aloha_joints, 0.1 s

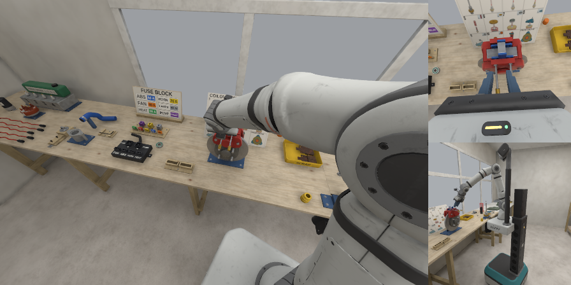R joints -56 10 117 -42 32 -109, 417 392 316, 54 16 -83, 30 -96 0, 28. Torso joints 515. Base. Head 31 48. Camera -9 190 765, 58 34 -74, 51 -86 0
[-0.984, 0.178, 2.036, -0.731, 0.567, -1.904, 0.26, 0.515, 0.000, 0.000, 0.000, 0.536, 0.831]

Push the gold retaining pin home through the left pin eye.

[-1.092, 0.126, 2.179, -1.127, 0.566, -1.445, 0.26, 0.515, 0.000, 0.000, 0.000, 0.535, 0.831]
